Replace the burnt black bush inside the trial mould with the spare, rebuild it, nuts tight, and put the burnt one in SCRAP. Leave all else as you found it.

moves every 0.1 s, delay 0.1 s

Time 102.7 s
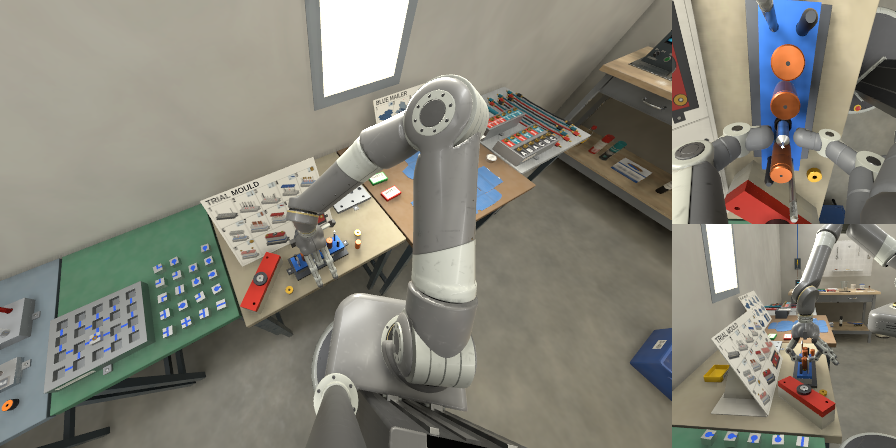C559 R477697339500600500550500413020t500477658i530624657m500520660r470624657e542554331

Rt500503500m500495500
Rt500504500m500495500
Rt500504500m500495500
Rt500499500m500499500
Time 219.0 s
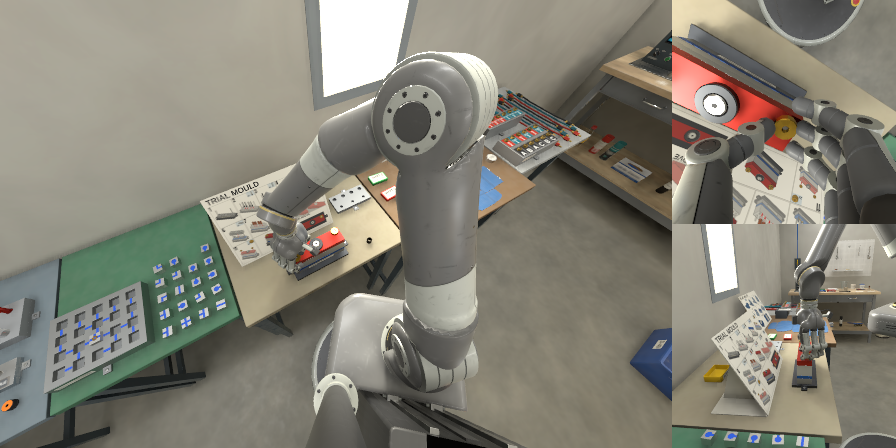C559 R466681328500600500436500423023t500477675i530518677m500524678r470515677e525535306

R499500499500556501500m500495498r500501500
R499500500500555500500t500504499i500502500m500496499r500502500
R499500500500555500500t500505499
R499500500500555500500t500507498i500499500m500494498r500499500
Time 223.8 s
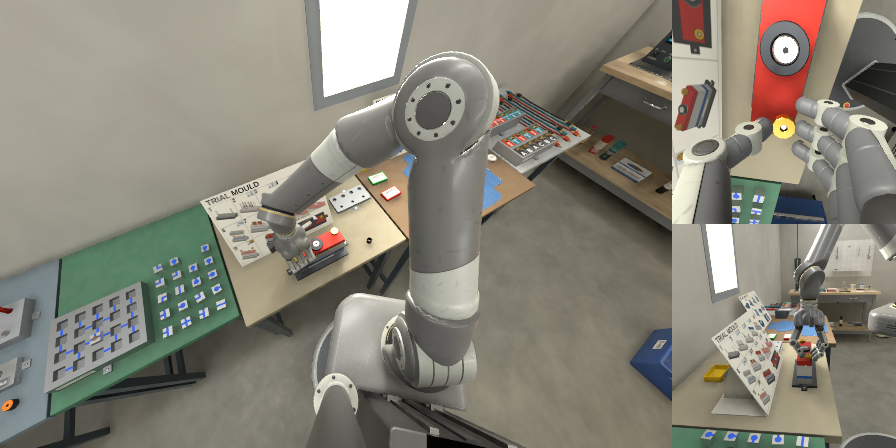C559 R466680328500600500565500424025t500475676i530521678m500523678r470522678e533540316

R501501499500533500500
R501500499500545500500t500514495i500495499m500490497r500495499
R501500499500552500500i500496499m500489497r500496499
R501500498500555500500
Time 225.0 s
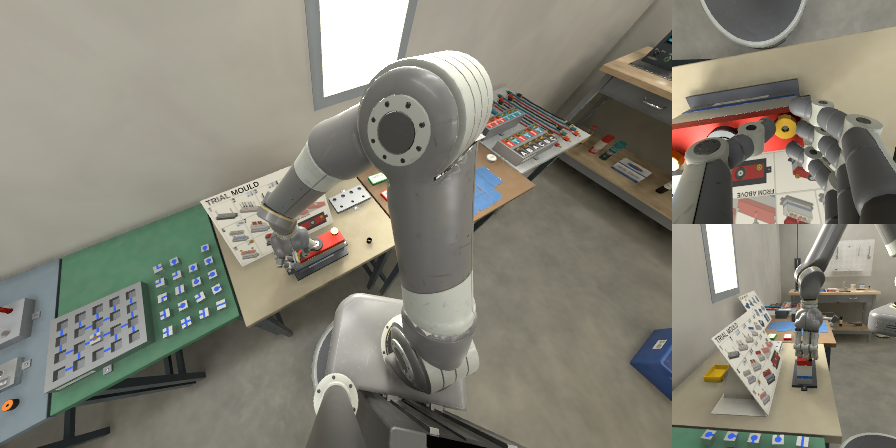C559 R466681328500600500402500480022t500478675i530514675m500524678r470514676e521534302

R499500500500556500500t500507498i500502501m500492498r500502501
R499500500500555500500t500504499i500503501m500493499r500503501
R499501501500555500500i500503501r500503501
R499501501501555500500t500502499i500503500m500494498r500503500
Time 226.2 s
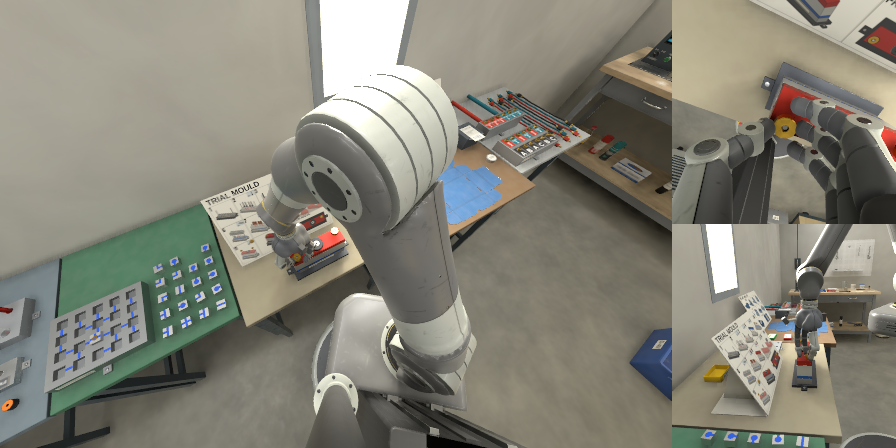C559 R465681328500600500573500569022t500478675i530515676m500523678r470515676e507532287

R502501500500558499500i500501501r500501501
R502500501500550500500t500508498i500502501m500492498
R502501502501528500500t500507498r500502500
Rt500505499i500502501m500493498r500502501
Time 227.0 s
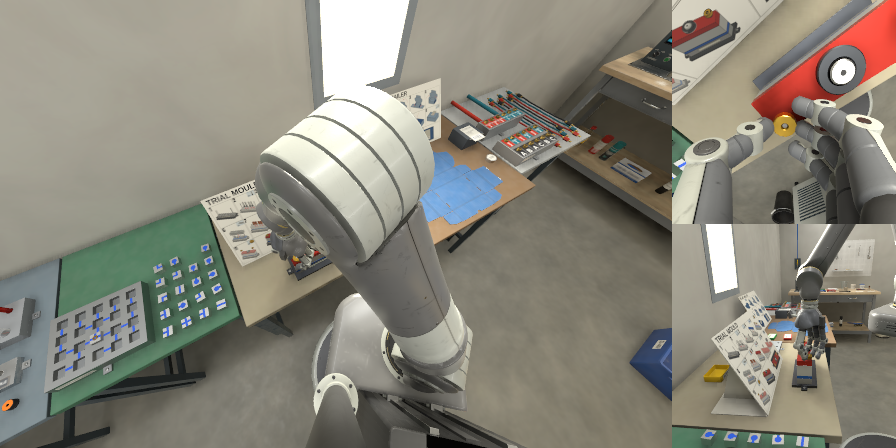C559 R465681328499600500599500483024t500476676i530518677m500523679r470518677e502533281

R502500502500491499500t500501500i500499500m500499500r500499500
R502500502500483500500t500499500i500500499m500501500r500501500
R502500502500473500500t500498500i500502500m500503500r500502500
R501499501500465500500t500497500i500504500m500504500r500504500
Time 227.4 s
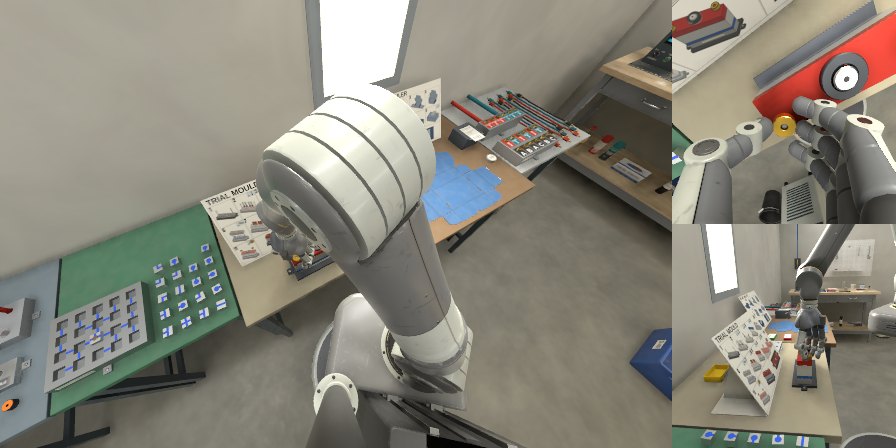C559 R466681328500600500600500496026t500474676i530518677m500524679r470518677e503533282

R500500500500459500500t500496500i500508501m500505500r500507500
R500500499500457500500t500494500i500509501r500509501
R500500500500462500500t500496500
R500500500500469500500t500498499i500505500m500501499
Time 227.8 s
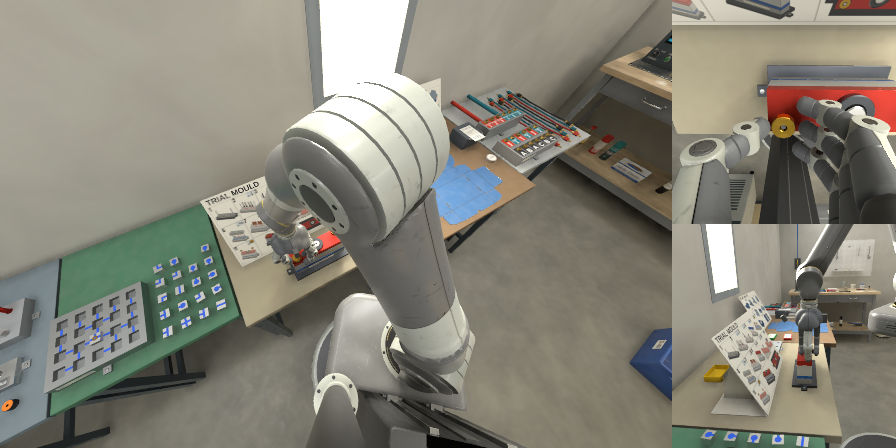C559 R466681328500600500585500553035t500470677i530525678m500529679r470524677e506532285

R500501500500476500500r500503500
R500501500500483500500t500506499i500496500m500494499r500495500
R501501500500492500500t500505500i500496500m500495500r500495500
hold
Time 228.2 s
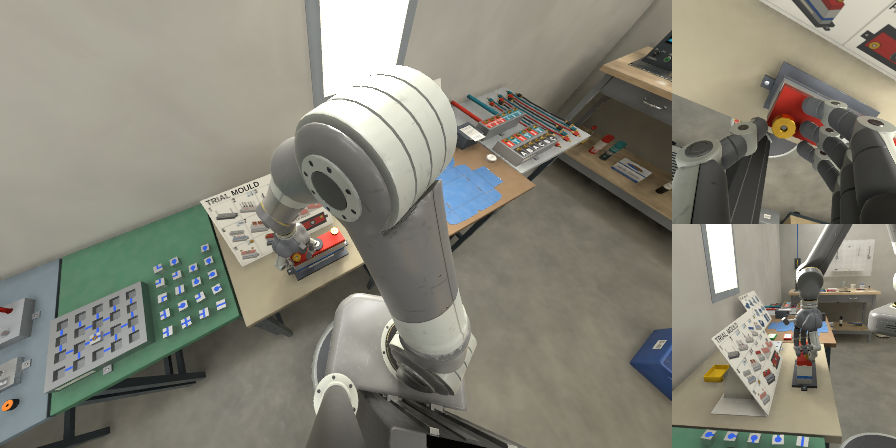C559 R466681328500600500558500582037t500469676i530529678m500529678r470528678e508532288

Rt500504500i500496500m500496500r500495500
Rt500505500i500496500m500496500
R500499500t500501500i500496500
Rt500505498i500499499m500498499r500499499
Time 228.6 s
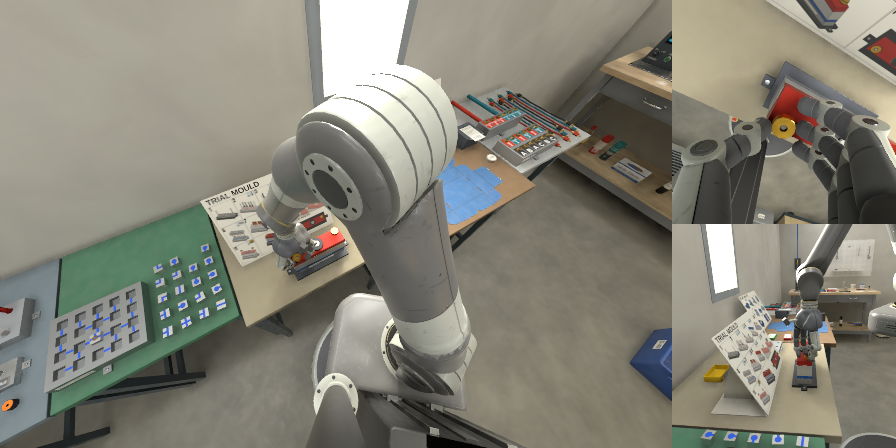C559 R466681328500600500557500582027t500474676i530523678m500524678r470522678e508532288

R500500500t500512496i500497499m500494498r500496498
R500500500500502500500t500518493i500494498m500491497r500492497
R500500500500507501500i500494498m500490497
R501499501500516501500t500517493i500494498m500488496r500494498
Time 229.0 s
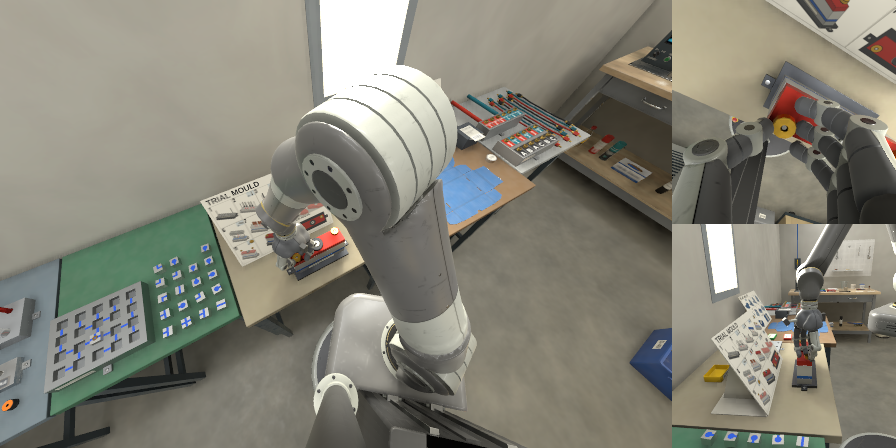C559 R466681328500600500558500582024t500476675i530520677m500524678r470518676e508532288

R501499502500528500500t500515494m500486496
R501499502500538500500t500514495i500499500m500487496r500499500
R500499503500542500500t500513496
R500499504500540500500t500512496i500501501m500489497r500501501
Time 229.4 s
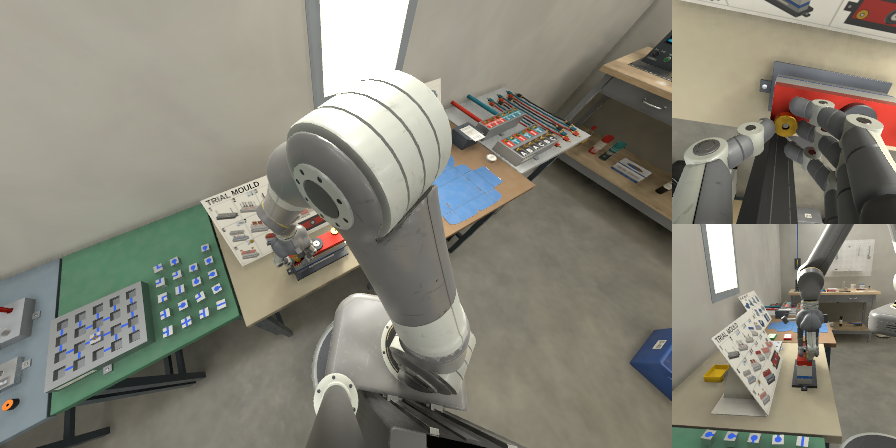C559 R466681328500600500585500553023t500478675i530514675m500524678r470512675e506532286

R502500502500529500500t500510497i500502501r500501501
R502500501501517500500t500508498m500491498r500502501
R502500502501509500500t500507498i500502501m500491498r500502501
Rt500506498i500502501m500492498r500503501
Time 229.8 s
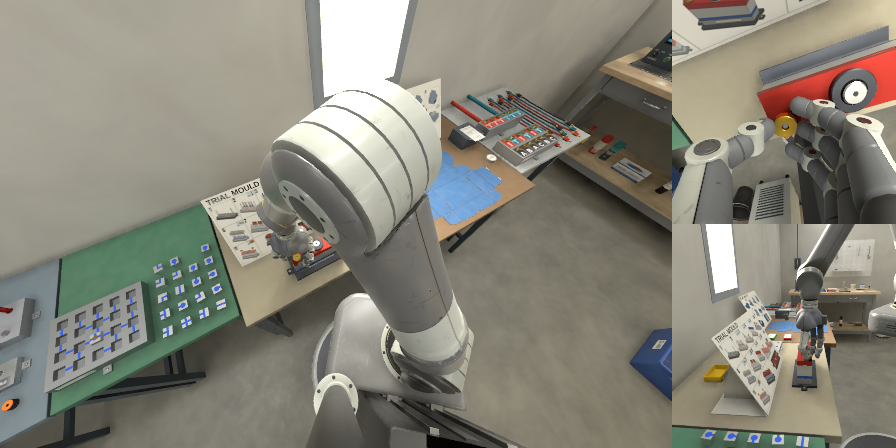C559 R465681328500600500599500512024t500478675i530516676m500525679r470513676e504532283

Rt500505499i500503501m500493498
Rt500504499r500503501
R502501503500503499500t500503499i500503500m500492497
R502501503500509499500
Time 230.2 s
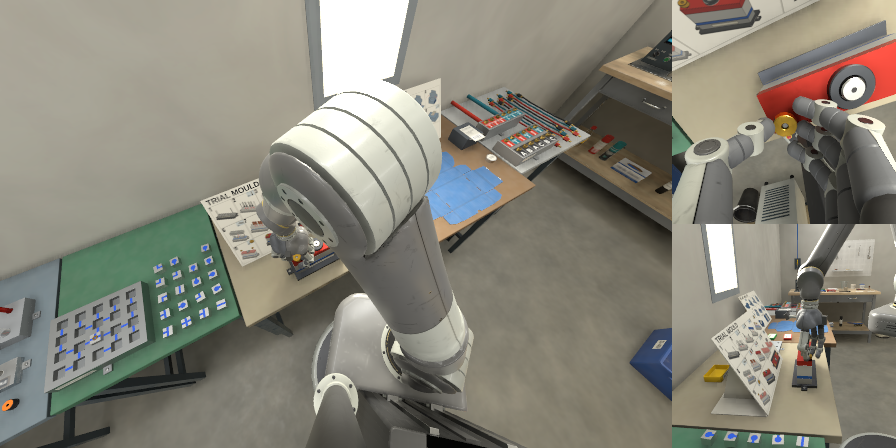C559 R465681328500600500600500509024t500477676i530519677m500524679r470516677e504532283

R501501503500515500500i500501500m500493498
R501501503500517500500t500507498i500499500m500493498r500499500
R501500503500515500500t500510497i500498500m500492498r500498499
R502500502500509500500
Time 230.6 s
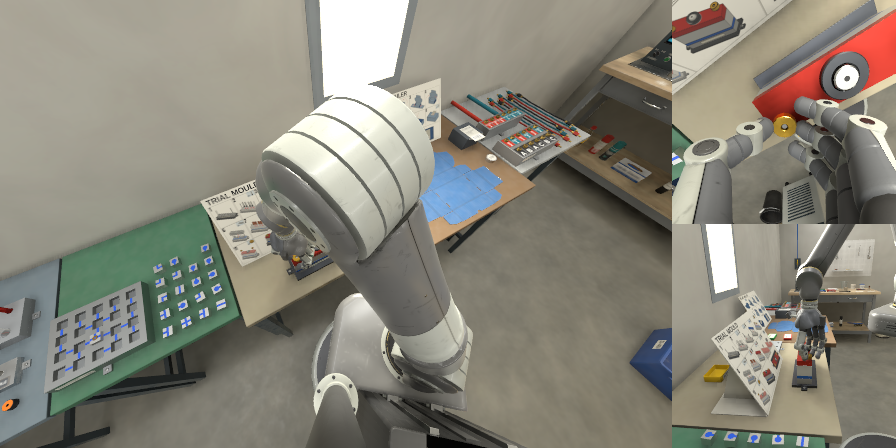C559 R465681328500600500599500489025t500476676i530520677m500524678r470517677e502533281

Ri500498500m500491498
hold
Rt500508497
Rt500506498m500494498
Rt500501500m500499500
Rt500499500i500502500m500501500r500501500
R501501500t500498500i500503500m500503500r500503500
R501501500t500497500i500505500m500504500r500505500
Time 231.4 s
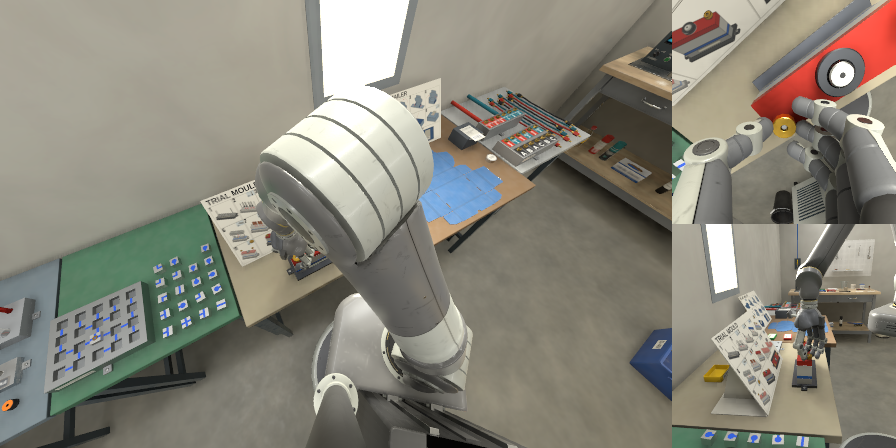C559 R466681328500600500599500483026t500475676i530518677m500524679r470516676e502533281

Rt500495500i500507501m500506500r500508501
Rt500491500i500510501m500506500r500512501
Rt500493500i500509501r500511502
Rt500496500r500508501
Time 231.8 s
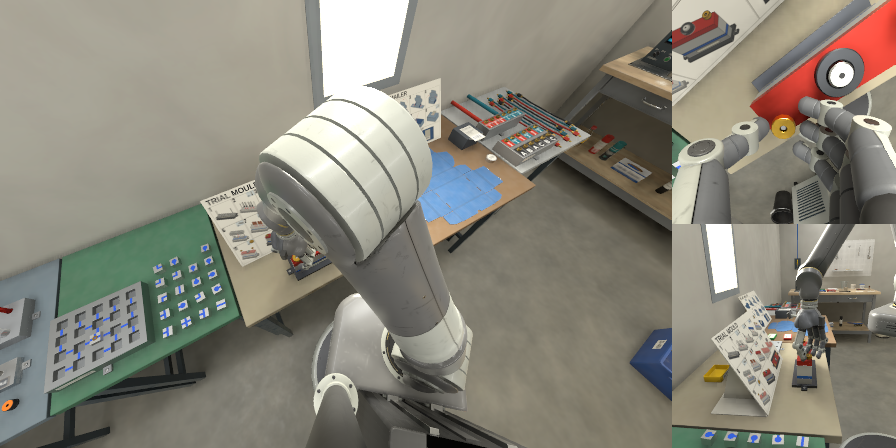C559 R466681328500600500599500483038t500469676i530526678m500530679r470525677e502533281

hold
R500497500i500502500r500502500
R500490500
R500483500
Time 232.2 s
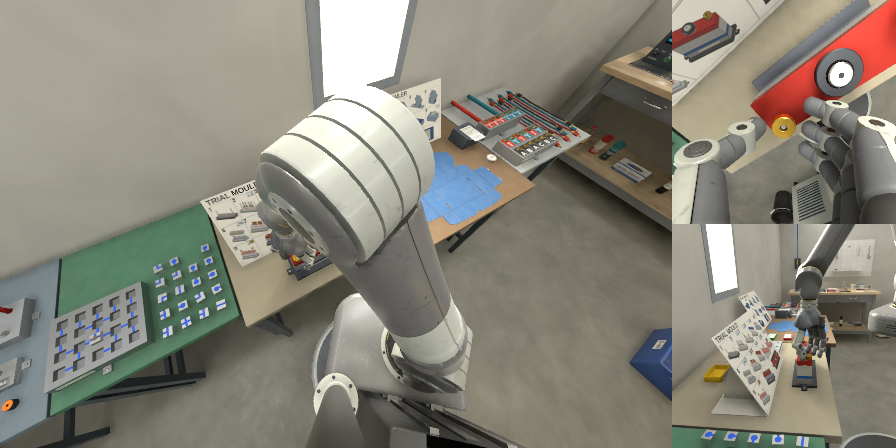C559 R466680328500600500599500483042t500466676i530531678m500532679r470531678e502533281

R500481500
R500484500
R500491500
hold
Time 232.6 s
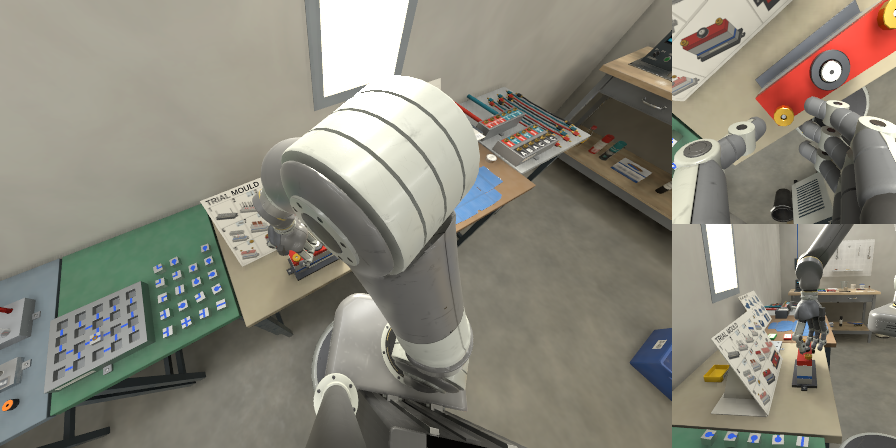C559 R466673328500600500599500483042t500466676i530531678m500532679r470531678e507530278

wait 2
Rt500495502i500508502m500505501r500508502
Rt500479505i500533504m500521504r500529505
Rt500462505i500566495m500541504r500566495
Rt500449499i500578481m500545500r500578482
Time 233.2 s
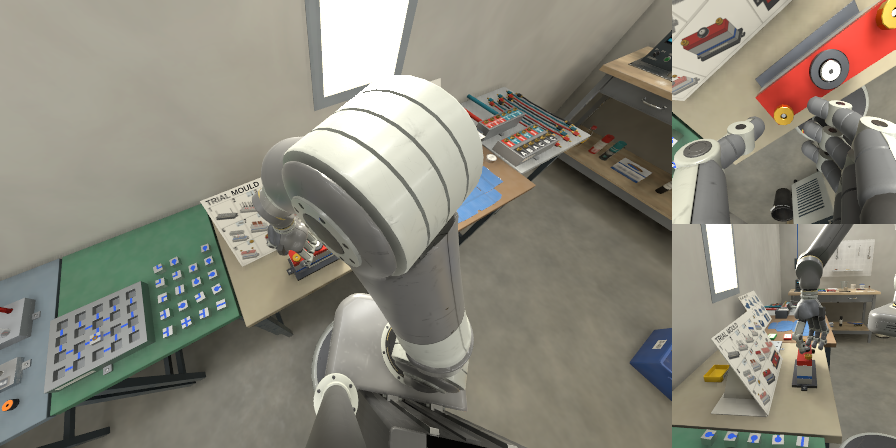C559 R466673328500600500599500483053t500461678i530541680m500537680r470540681e507530277

Rt500461496i500555481m500540495r500563475
Rt500476495i500528486r500534480
Rt500485495i500512491r500514490
Ri500509492r500506496
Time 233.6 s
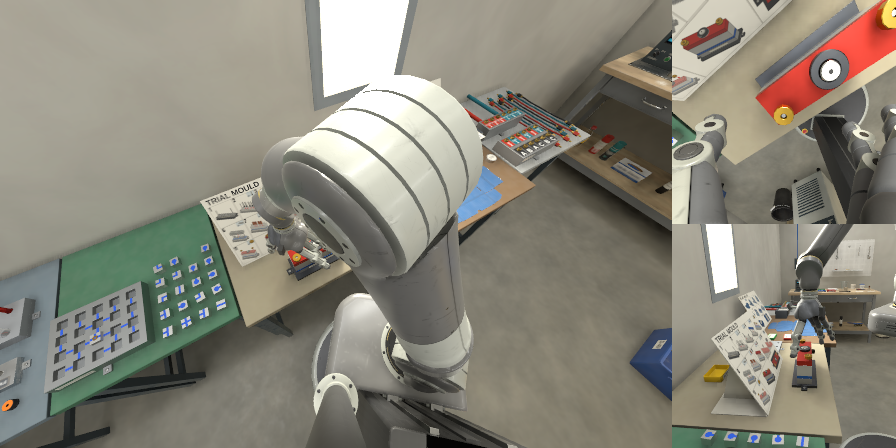C559 R466673328500600500599500483148t500415678i530615664m500587679r470618662e507530277

Rt500496498i500507494m500499499r500503498
R501500500t500508499m500490500
R502500501t500511500m500488500
R505499502500501500500t500512500m500488500
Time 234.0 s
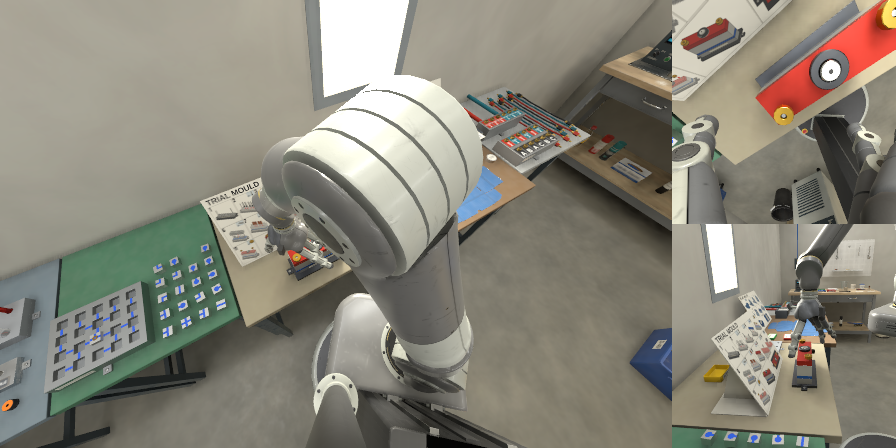C559 R466673328500600500599500483152t500410676i530625657m500587678r470624657e507530277

R507500503500502500500t500509500m500489500
R509500504500502500500t500508500m500489500
R512500505500503500500t500506500m500489500
R515500506500504500500t500506500m500489500
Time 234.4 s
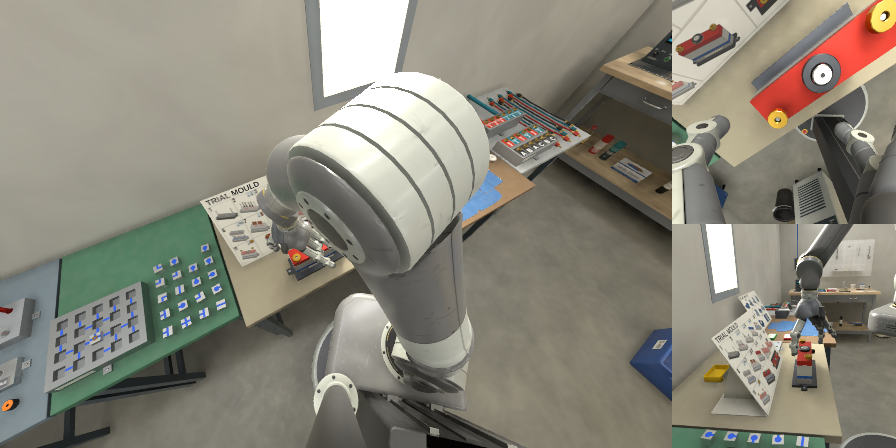C559 R469673330500600500598500481125t500423677i530625657m500571678r470625657e508529278

R518500508500504500500t500507499m500489500
R520500509500504500500t500508499m500489500
R520501509500504500500t500508499m500489500
R520501509500504499500t500508500m500488500
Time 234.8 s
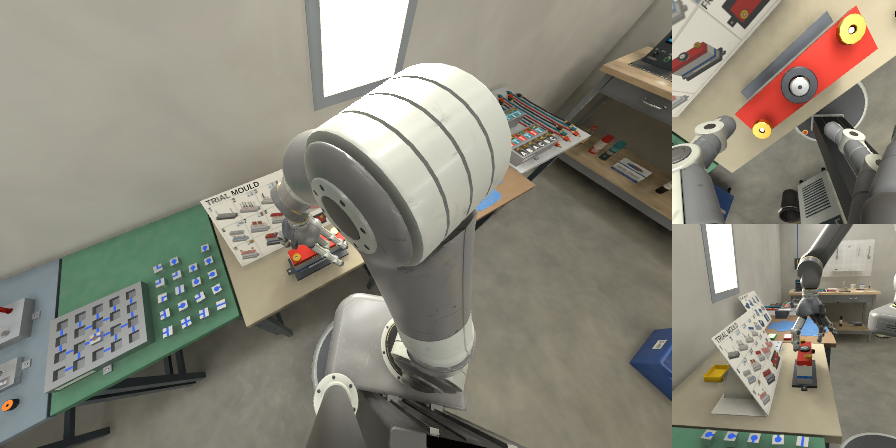C559 R476673333500600500597500475104t500431676i530625657m500558678r470625657e511528279

R520500509500504499500t500509500m500488500
R520500509500504500500t500509500m500488500
R520500509501505500500t500510500m500488500
R520500509501505500500t500510500m500488500
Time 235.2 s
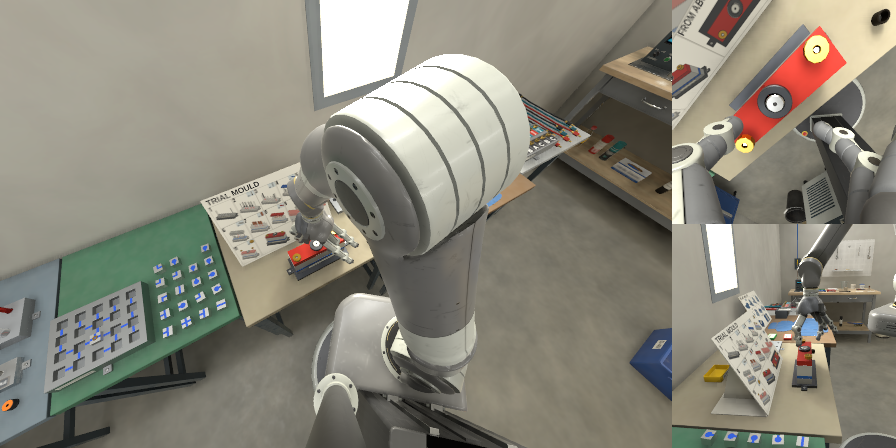C559 R485673337500600500595500469082t500440676i530625657m500545678r470625657e514528281

R520501508500504500500t500509500m500488500
R520501509500504500500t500511500m500494500
R520500509500505499500t500512500m500494500
R520500509500505499500t500512500
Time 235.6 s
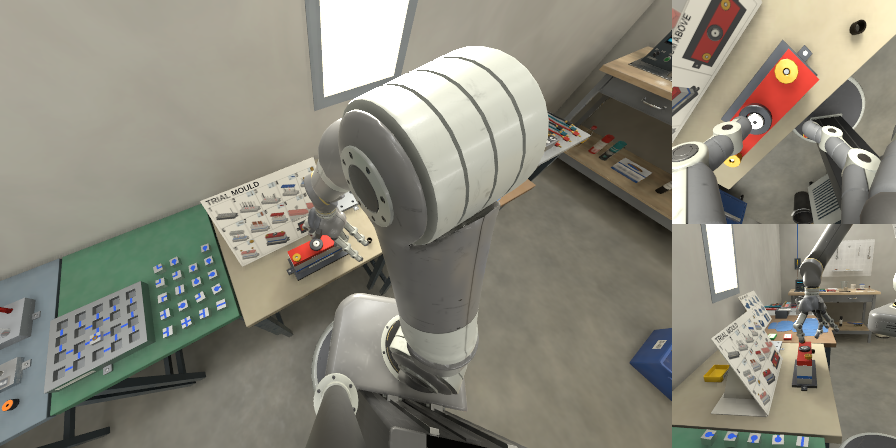C559 R494673341499600500593501463058t500450676i530625657m500532678r470625657e516528282

R520501509500504500500t500512500
R521501509500504500500t500512500
R521500509500505500500t500502499i500499501m500496499
R520500508500504500500t500502500i500499500m500500499
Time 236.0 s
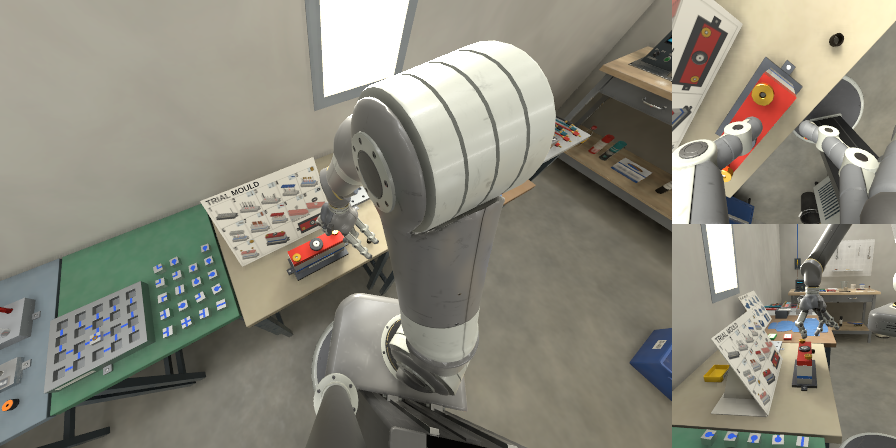C559 R503673345500600500590500456042t500463676i530625657m500528678r470625657e518528285

R519500509500504500500t500502499m500498499
R520501509500505499500t500507499i500498502m500493498r500498502
R520501509500505499500t500511498i500494505m500487497r500494505
R520502509500504500500t500500501i500497503m500503501
